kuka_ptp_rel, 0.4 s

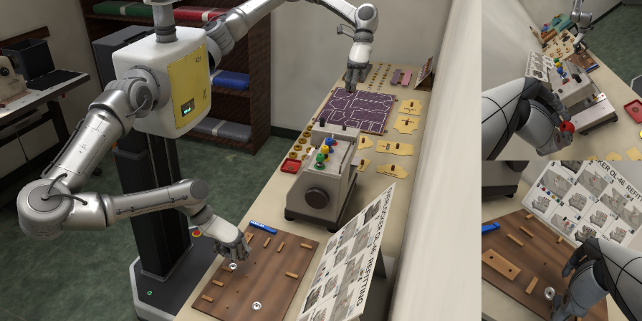R joints 11 80 -39 137 -157 61 -109, 409 -317 49, 6 0 -100, 100 1 6, 20, tips 15 25 122, 17 76 123, 7 47 81, -11 43 72. L joints 108 85 -123 93 -26 57 95, 566 320 328, 0 0 -100, -13 99 0, 14, tips 16 -34 133, 26 -64 135, 7 -64 135, -11 -46 60. Torso joints 717. Base. Camera 804 -996 894, -38 74 -55, 90 44 -4

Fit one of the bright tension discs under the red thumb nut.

R: PTP_REL {A1 -1.81, A2 -2.10, A3 -1.18, A4 -2.25, A5 -3.58, A6 -2.12, A7 0.19}
R: GRIP(19.8)
L: GRIP(0.0)
